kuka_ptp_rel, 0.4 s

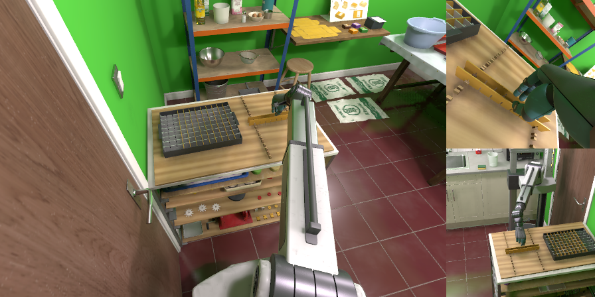R joints 23 86 207 22 -51 -35, 804 -244 959, 7 0 -100, 100 6 7, 8, tips 15 37 121, 24 59 122, 6 59 123, -9 32 78, -18 32 70. Torso joints 698. Base. Head -10 50. Camera 30 157 1673, 63 -11 -77, -17 -99 0

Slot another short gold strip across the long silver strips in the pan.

PTP_REL {A1 -0.08, A2 -1.67, A3 2.4, A4 0.48, A5 1.58, A6 -0.73}
